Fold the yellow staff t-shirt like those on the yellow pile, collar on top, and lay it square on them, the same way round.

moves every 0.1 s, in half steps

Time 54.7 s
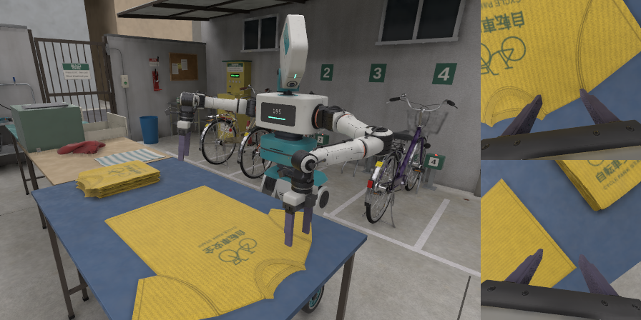C517 R435597555489599496509505599085e442538633 L548629444500600500571500570090e617554474

R513546494498530494495 L500508500500500500496
R512546492501530494500 L500506500
R513546491501530494495 L500508500500500500496
R512546492499532496500 L500508500
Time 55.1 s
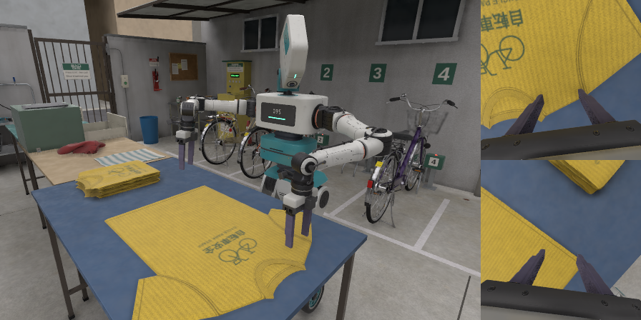C517 R438607553492600498532504595075e442542630 L548631444500600500571500570082e617554474

R513546494499530496495 L500508500500500500495
R514546493498530494500 L500506500
R512546492498530494495 L500508500500500500496
R512548492501530494500 L500508500
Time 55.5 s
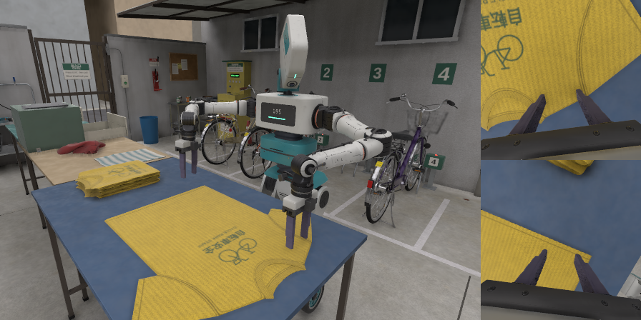C517 R441618552496600499554503584065e442547628 L548633444500600500571500570073e617555474

R514546493501530494496 L500508500500500500496
R514546493499530496500 L500508500
R510546493499528496500 L500508500500500500496
R507542496499518496500 L500506500
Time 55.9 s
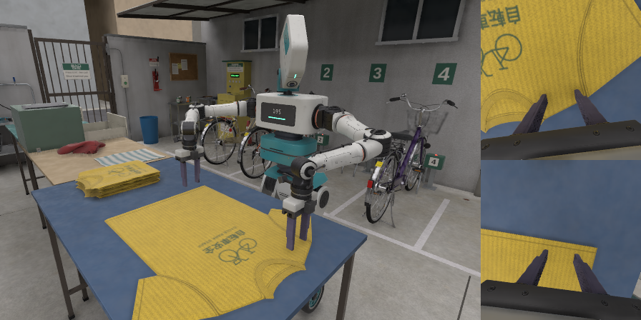C517 R443628550500600500571500571061e442552625 L548635444500600500571500570065e616556474

R503540498 L500508500500500500495
R500538500 L500508500
R500534500 L500506500
R500522500 L500504500
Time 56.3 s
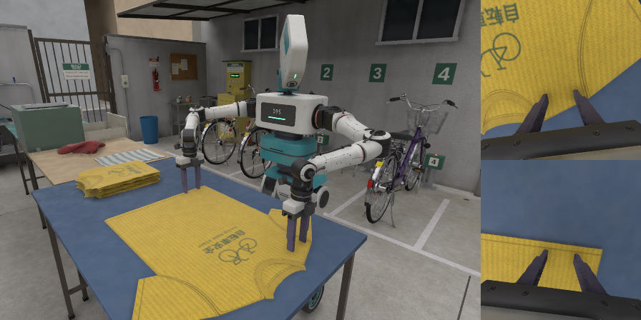C517 R444636550501600500571500570061e443556625 L548636444500600500571500570060e616556474

hold
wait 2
L500500500
R500502500 L500502500
R500504500 L500504500
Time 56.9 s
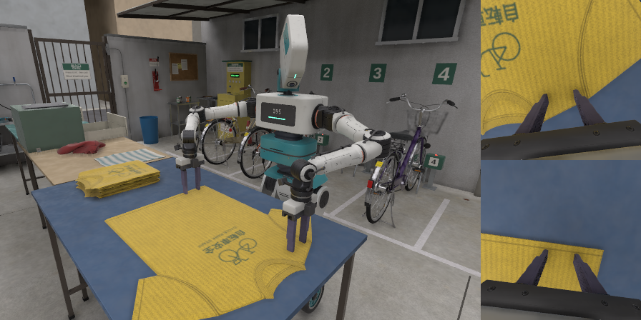C517 R444636550500600500571500570061e443556625 L548636444500600500571500570060e616556474

R500504500 L500504500
R500504500 L500504500
R500504500
R500504500 L500502500
